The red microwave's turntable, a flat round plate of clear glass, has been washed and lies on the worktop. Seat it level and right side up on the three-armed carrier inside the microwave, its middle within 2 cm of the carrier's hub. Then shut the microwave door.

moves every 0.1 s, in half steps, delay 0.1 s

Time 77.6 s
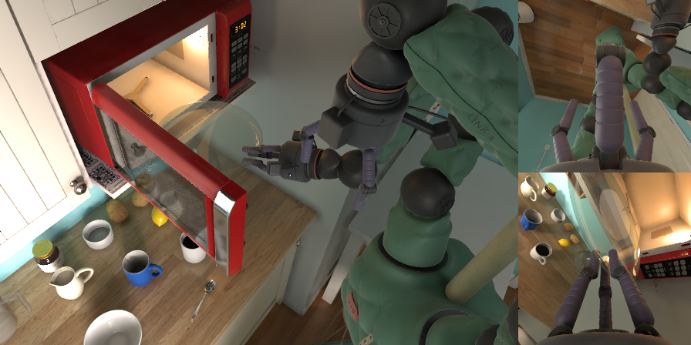C550 R501661403414533538469406514016e615595422 L536605339500600500485500599102e598585293

R423482555
R442492542
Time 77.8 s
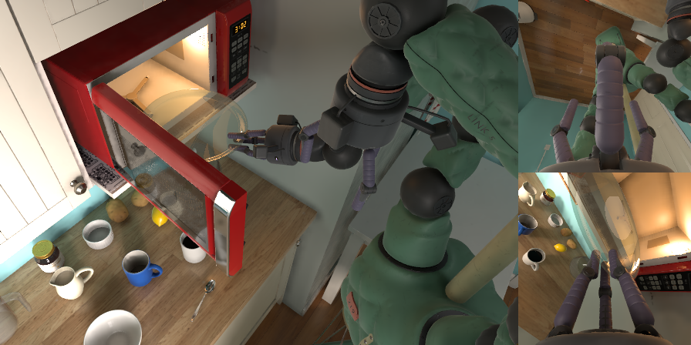C550 R493659409413533536469406512016e612594420 L536605339500600500485500599102e598585293

R466496526502500506500
hold
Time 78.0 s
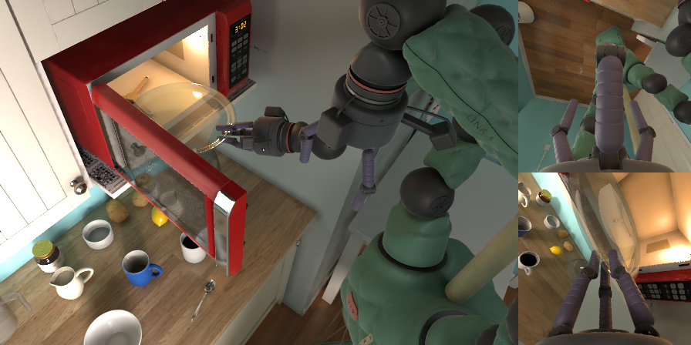C550 R488659412413533536469406512016e610593419 L536605339500600500485500599102e598584293

R496494502
R502494498
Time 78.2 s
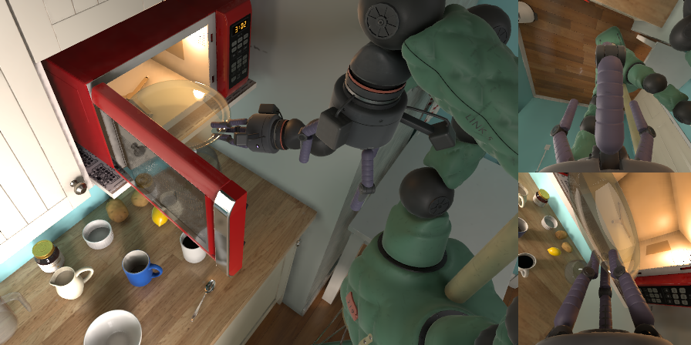C550 R486659414413533536470405512016e610593419 L536605339500600500485500599102e598584293

hold
R502494498502500506500
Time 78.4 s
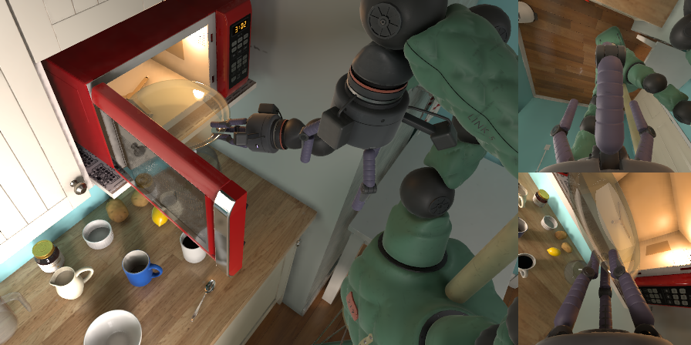C550 R486659414413533536470405512016e609593419 L537605339500600500485500599102e598584293

hold
R504492498502500508500
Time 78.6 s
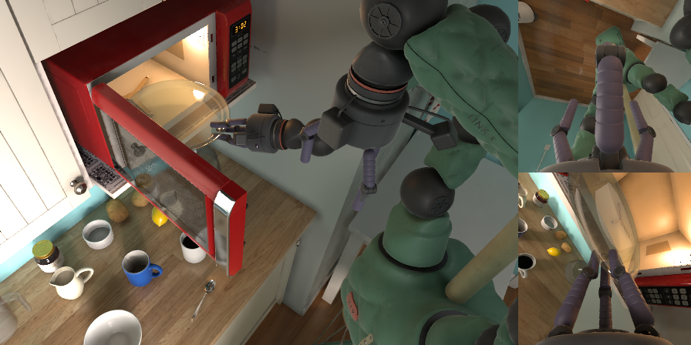C550 R486659414412532536470405512016e609593419 L536605339500600500485500599102e598584293

hold
hold
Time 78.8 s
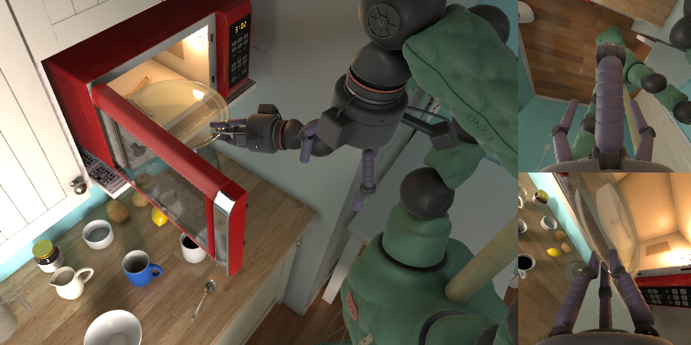C550 R486659414412531536471405512016e609593419 L536605339500600500485500599102e598584293

hold
hold
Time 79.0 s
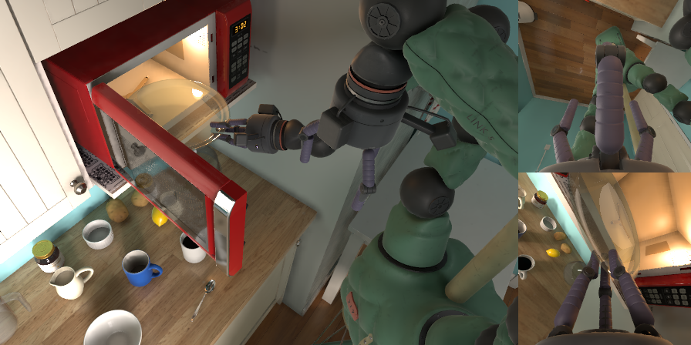C550 R486659414412531536471405512016e609593419 L536605339500600500485500599102e598584293

hold
R504492496
R506490496
hold
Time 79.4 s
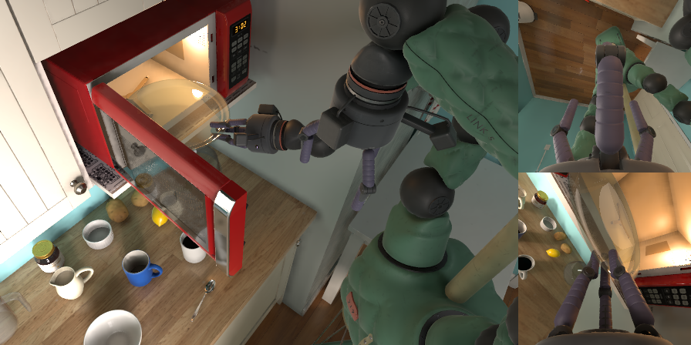C550 R486659414412531536471405512016e609593419 L536605339500600500485500599102e598584293

hold
hold
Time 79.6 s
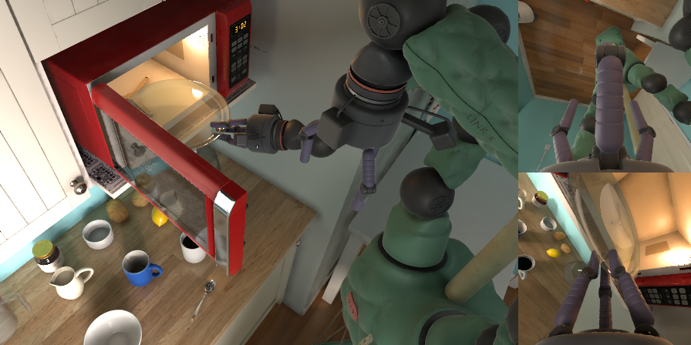C550 R486659413412531536471405512016e609593419 L536605339500600500485500599102e598584293

hold
R492494504
R481496515
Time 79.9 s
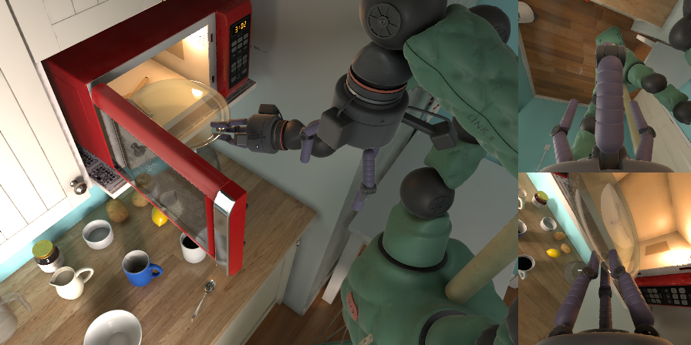C550 R486659414412531536471405512016e609593419 L536605339500600500485500599102e598584293

R460498535500502502500
R441500550500502500500
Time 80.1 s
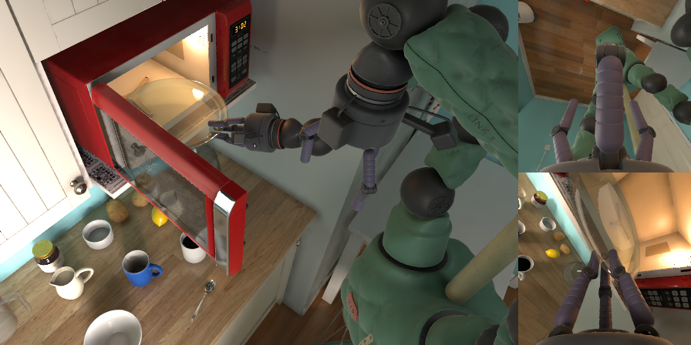C550 R483659416412532536471405512016e607593419 L536605339500600500485500599102e598584293

R426500563500502498500
R418500567500502498500
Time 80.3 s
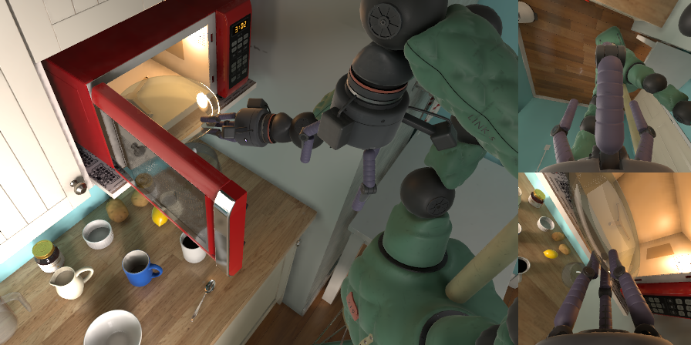C550 R477660421413534536469406513016e602593418 L536605339500600500485500599102e598584293

R416500571500502500500
R418500571500502500500
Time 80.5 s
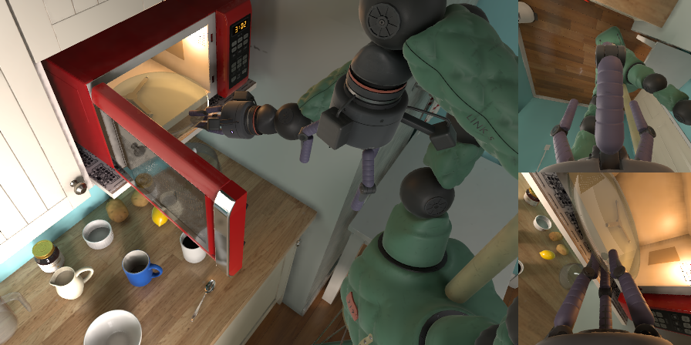C550 R471660425414535536467406513016e599593418 L536605339500600500485500599102e598584293

R424500567
R430500559500500502500
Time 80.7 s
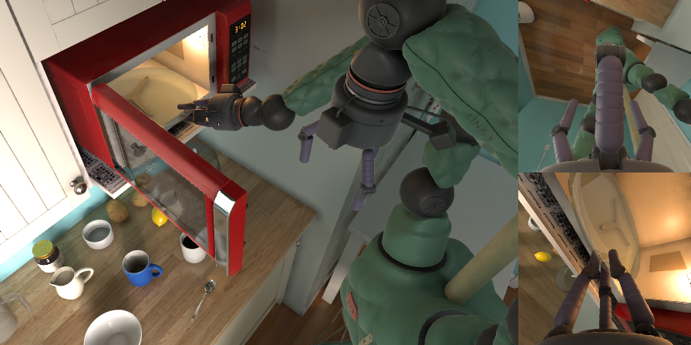C550 R462662433414537536465407514016e590594419 L536605339500600500485500599102e598584293

R443502546
R456506535
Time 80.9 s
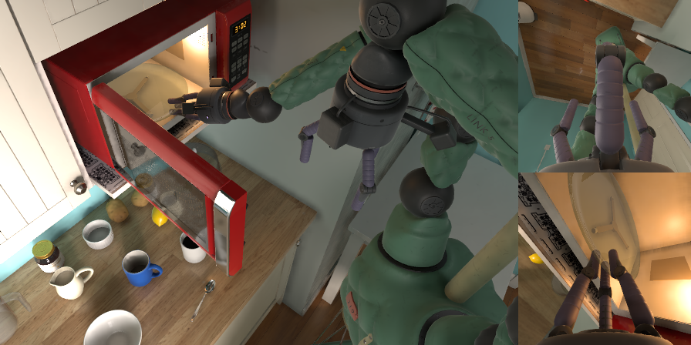C550 R456662438414538535465408515016e585596420 L536605339500600500485500599102e599584293

R475506520
R491506509
